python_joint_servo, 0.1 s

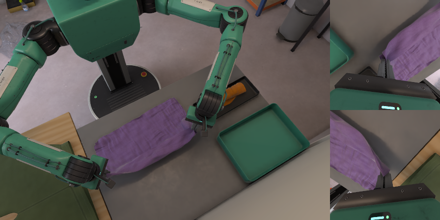R joints 89 47 -88 88 97 -85 -3, 652 -262 868, -2 18 -98, 70 -70 -14, 2. L joints 95 35 -98 86 102 -78 5, 659 147 867, -1 -18 -98, -71 -69 14, 2. Torso joints 514. Base. Camera 899 -113 1767, -38 19 -91, 49 87 -2
right.servo_j([1.554, 0.816, -1.538, 1.536, 1.700, -1.481, -0.060])
right.gripper.move(0.002)
left.servo_j([1.661, 0.603, -1.702, 1.505, 1.773, -1.361, 0.087])
left.gripper.move(0.002)
torso.move(0.514)
base.move(0.000, 0.000, 0.000)

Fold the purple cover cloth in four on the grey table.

right.servo_j([1.554, 0.810, -1.536, 1.526, 1.695, -1.479, -0.065])
right.gripper.move(0.000)
left.servo_j([1.660, 0.597, -1.700, 1.492, 1.769, -1.361, 0.081])
left.gripper.move(0.004)
